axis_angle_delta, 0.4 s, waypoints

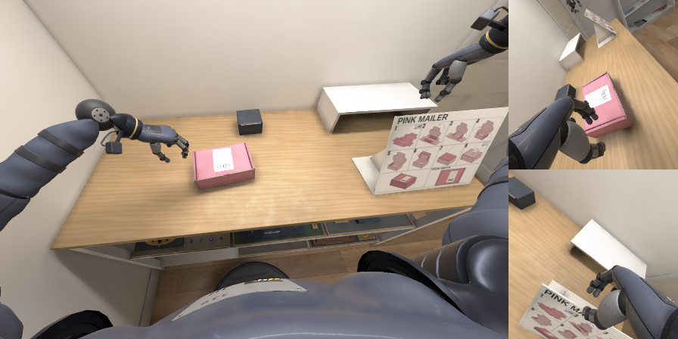R 507 -642 1117, -31 4 -95, 95 -6 -31, 24, tips 15 28 124, 24 66 126, 7 67 125, -10 40 66, -21 39 59. L 537 188 964, 1 -2 -100, -27 96 -2, 40, tips 15 -19 125, 24 -75 125, 7 -74 126, -10 -40 66, -22 -39 59. Base. Head -10 55. Camera 121 -13 1411, 57 -10 -81, -18 -98 0

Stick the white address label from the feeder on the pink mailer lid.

right position: 0.0 -1.6 -0.1; rotation: -0.82 0.56 -0.08 1.1; gripper: 2.4; thumb: 0.0 0.1 0.0; ring: 0.0 0.0 0.0; little: 0.0 0.0 -0.1
left position: -0.7 5.1 1.4; rotation: -0.84 0.20 -0.51 0.5; gripper: 4.0; thumb: 0.0 0.0 -0.1; index: 0.0 0.0 0.0; middle: 0.0 0.0 0.0; ring: 0.0 0.0 0.1; little: 0.1 0.1 -0.1
base: 0.0 0.0 0.0
